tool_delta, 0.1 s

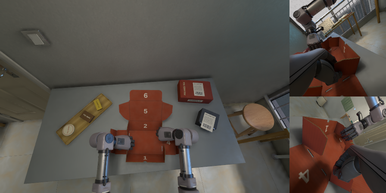R 110 850 156, -9 93 36, -99 -4 -13, 0, tips 15 40 123, 21 53 126, 5 51 125, -11 49 121, -28 48 109. L -109 849 74, 9 100 -2, -100 9 0, 0, tips 18 -45 121, 21 -56 122, 5 -58 120, -13 -70 122, -33 -71 109. Base. Head 0 63. Camera 905, 0 89 45, 100 0 0

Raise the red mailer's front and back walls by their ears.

R519500507501493499500t504528486i498480491m500492496r500496498l500498500 L495501513499513499500t505476487i499511495m500512494r500499500l500499500 B500500500
